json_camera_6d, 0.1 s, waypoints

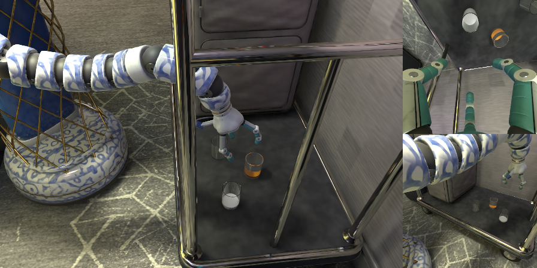R 120 33 1008, 40 67 62, 55 -72 42, 94, tips 0 -55 147, 47 28 147, -47 28 147. Camera 1307, 0 -71 -70
{"arm": {"position": [0.120, 0.033, 1.008], "rotation": [-0.729, -0.175, 0.662, 0.554, -0.719, 0.420], "gripper": 0.094, "thumb": [0.000, -0.055, 0.147], "index": [0.047, 0.028, 0.147], "middle": [-0.047, 0.028, 0.147]}}

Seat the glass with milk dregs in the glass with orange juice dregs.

{"arm": {"position": [0.120, 0.061, 1.036], "rotation": [-0.730, -0.175, 0.661, 0.553, -0.719, 0.421], "gripper": 0.094, "thumb": [0.000, -0.055, 0.147], "index": [0.048, 0.028, 0.147], "middle": [-0.048, 0.028, 0.147]}}
